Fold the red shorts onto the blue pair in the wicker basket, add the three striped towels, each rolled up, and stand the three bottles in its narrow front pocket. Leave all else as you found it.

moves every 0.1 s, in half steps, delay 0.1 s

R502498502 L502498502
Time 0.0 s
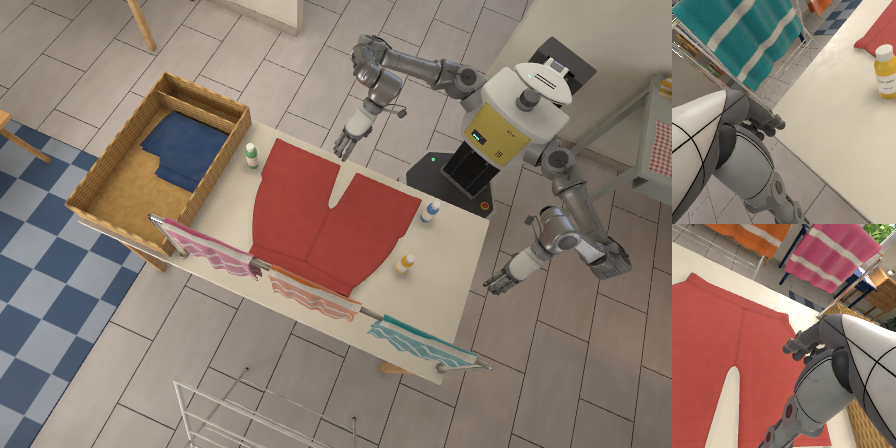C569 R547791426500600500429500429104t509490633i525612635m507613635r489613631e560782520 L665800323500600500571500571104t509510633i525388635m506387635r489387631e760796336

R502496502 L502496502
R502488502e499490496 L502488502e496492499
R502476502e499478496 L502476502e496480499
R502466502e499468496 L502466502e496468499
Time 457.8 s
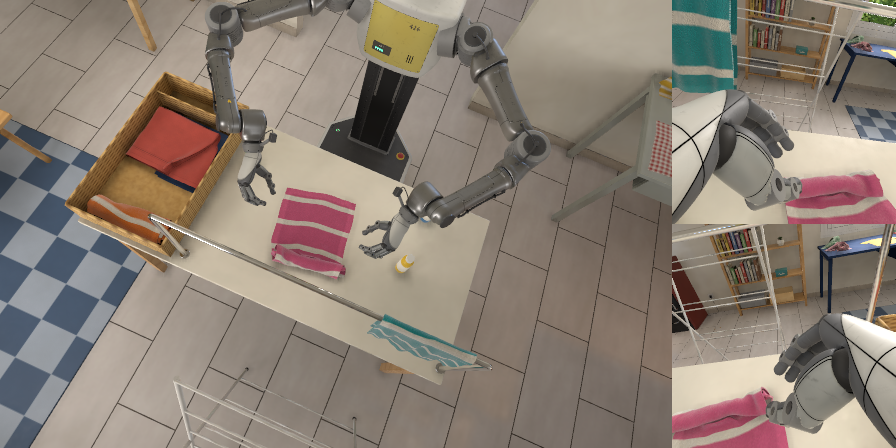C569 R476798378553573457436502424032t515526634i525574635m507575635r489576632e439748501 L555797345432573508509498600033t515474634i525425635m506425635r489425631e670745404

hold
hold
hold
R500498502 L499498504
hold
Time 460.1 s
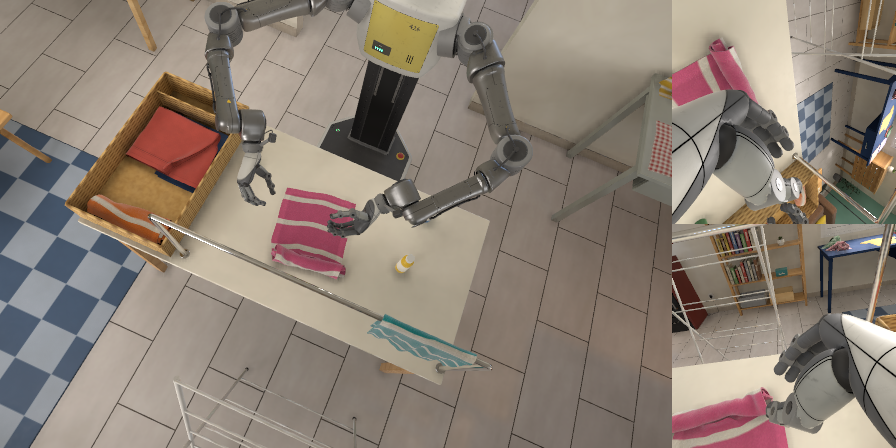C569 R476798378553573457436502424032t515526634i525574635m507575635r489576632e439748501 L527785353404481480513405528033t515474634i525425635m506425635r489425631e655748400

L478508485597452554500
L482518483599450555500
L488528484600448553500e462518497
L492538485600448553500e464520499
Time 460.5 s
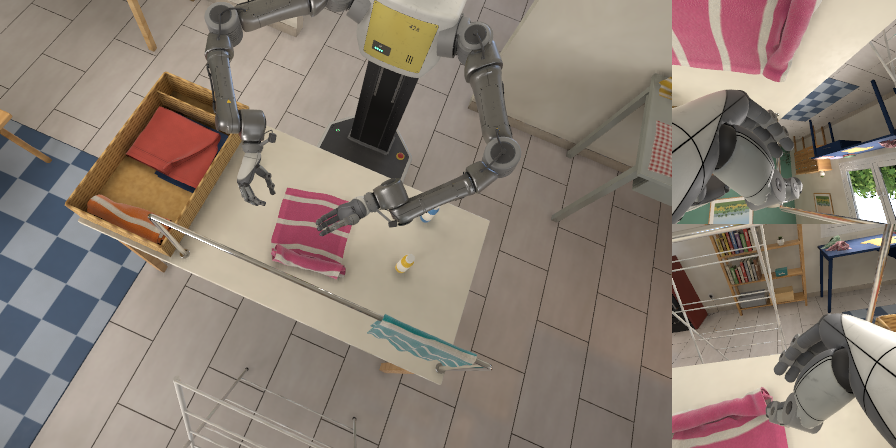C569 R476798378553573457436502424032t515526634i525574635m507575635r489576632e439748501 L523788347430480431552420470033t515474634i525425635m506425635r489425631e648749399

L494542485597446554500e462516499
L498548486593444554500e460514498
L500552488589444553500e464512501
L503552492583442552500e464510501
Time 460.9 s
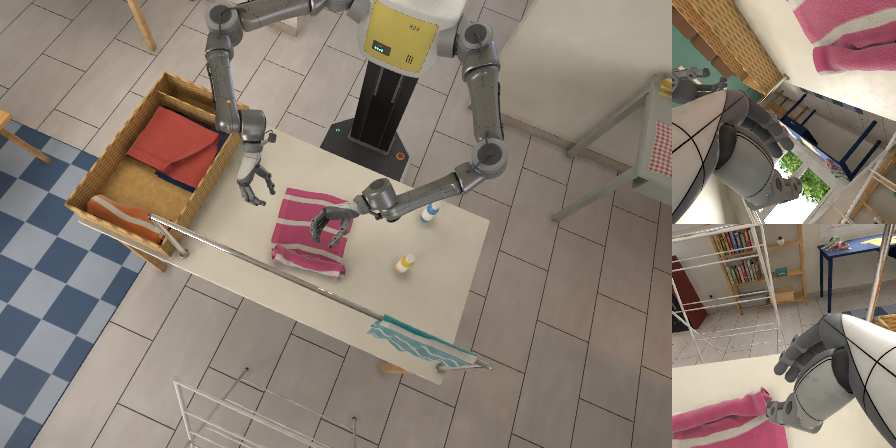C569 R476798378553573457436502424032t515526634i525574635m507575635r489576632e439748501 L524800341466521408590479462033t515474634i525425635m506425635r489425631e640751398

L507552495580442550500e462508499
L507552497574442549500e465508501
L509548495564442548500e467508503
L510544497556444544500e469506504
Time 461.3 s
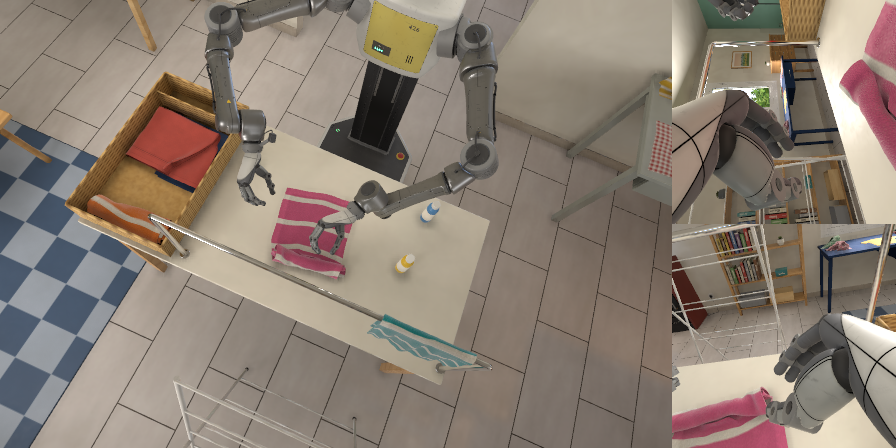C569 R476797378553573457436502424032t515526634i525574635m507575635r489576632e439748501 L525814340488565425596527508033t515474634i525425635m506425635r489425631e633752398

L513540496549446541500e467504501
L515536496541448536500e467504501
L515532496536452533500e471504502
L514526498530458531500e475504503
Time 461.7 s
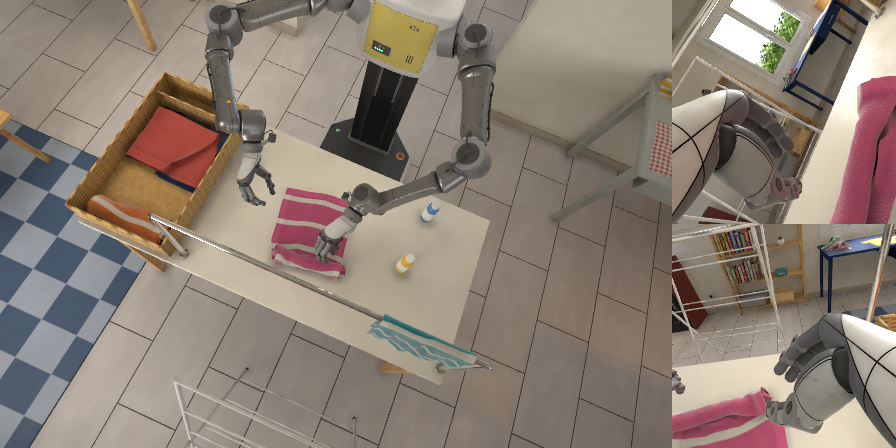C569 R476797378553573457436502424032t515526634i525574635m507575635r489576632e439748501 L528824340491585449571542556033t515474634i525425635m506425635r489425631e628752399

L514522498525462526500e477504503
L514518498519466521500e479504503
L512514498514474516500e483506504
L510510499508480511500e485504504
